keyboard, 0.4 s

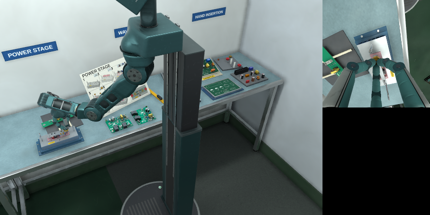R -547 1048 1146, 0 100 -1, -35 -1 -94, 5, tips 0 -11 153, 9 5 153, -9 5 152. Base. Camera 1145, 0 62 78, 100 1 0

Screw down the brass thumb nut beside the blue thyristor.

> f2 q41
